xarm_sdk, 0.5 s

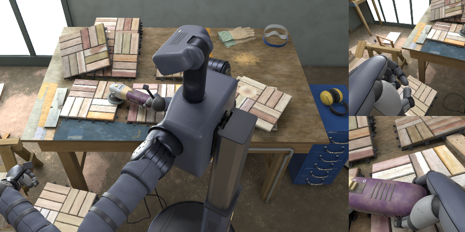R 465 -325 68, 68 8 -73, -4 -99 -14, 37, tips 14 13 127, 19 72 125, 4 57 125, -12 58 122, -28 60 109. L 471 379 323, -16 -44 -88, -94 34 0, 0, tips 18 -37 106, 19 -56 108, 6 -44 74, -10 -40 66, -21 -39 60. Base. Camera -261 698 1380, 32 -58 -75, -88 -48 1
right.set_servo_cartesian([464.6, -325.1, 68.3, -169.2, -41.7, -9.4])
right.set_gripper_position(324)
right.move_thumb(13.6, 13.1, 127.0)
right.move_index(19.4, 72.3, 125.3)
right.move_middle(3.7, 57.3, 125.5)
right.move_ring(-12.2, 58.2, 122.0)
right.move_little(-27.6, 60.4, 109.4)
left.set_servo_cartesian([471.1, 379.4, 323.1, -179.9, -28.1, -110.0])
left.set_gripper_position(0)
left.move_thumb(17.9, -37.4, 106.2)
left.move_index(18.6, -56.2, 107.7)
left.move_middle(6.3, -43.9, 74.4)
left.move_ring(-9.6, -40.1, 65.9)
left.move_little(-20.9, -38.9, 59.5)
base.move(0.0, 0.0, 0.0)

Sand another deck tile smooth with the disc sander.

right.set_servo_cartesian([522.8, -301.3, 72.9, -169.9, -42.7, -6.4])
right.set_gripper_position(191)
right.move_thumb(15.6, 34.2, 125.7)
right.move_index(20.0, 53.2, 120.3)
right.move_middle(4.3, 46.9, 120.8)
right.move_little(-28.0, 60.6, 109.4)
left.set_servo_cartesian([470.7, 380.4, 322.9, -179.8, -28.1, -110.0])
left.move_thumb(17.7, -37.5, 106.6)
left.move_index(18.7, -56.2, 107.4)
left.move_middle(6.2, -43.8, 74.7)
left.move_ring(-9.7, -39.6, 66.0)
left.move_little(-20.7, -38.8, 59.6)
